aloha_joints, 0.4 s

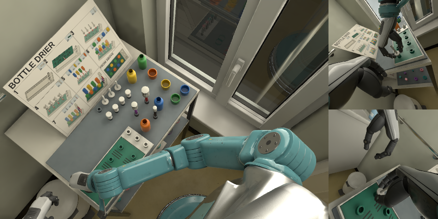R joints 35 1 -52 90 1 -77 38, 482 45 51, 0 0 -100, 96 29 0, 20, tips 15 27 124, 21 62 126, 4 62 125. L joints 82 44 -100 87 99 -35 -31, 521 165 82, 0 0 -100, -44 90 0, 30, tips 15 -24 125, 21 -69 126, 4 -69 125. Torso joints 317. Base. Camera 216 -3 1035, 18 -31 -93, -85 -53 1
[1.426, 0.771, -1.747, 1.515, 1.737, -0.614, -0.546, 0.31, 0.015, -0.024, 0.125, 0.021, -0.069, 0.126, 0.004, -0.069, 0.125, 0.618, 0.010, -0.915, 1.571, 0.015, -1.345, 0.662, 0.21, 0.015, 0.027, 0.124, 0.021, 0.062, 0.126, 0.004, 0.062, 0.125, 0.317, 0.000, 0.000, 0.000]

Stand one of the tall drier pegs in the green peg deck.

[1.426, 0.771, -1.747, 1.515, 1.737, -0.614, -0.546, 0.32, 0.015, -0.024, 0.125, 0.021, -0.070, 0.126, 0.004, -0.069, 0.125, 0.612, 0.010, -0.918, 1.557, 0.009, -1.326, 0.665, 0.06, 0.015, 0.029, 0.123, 0.021, 0.060, 0.125, 0.004, 0.061, 0.125, 0.317, 0.000, 0.000, 0.000]
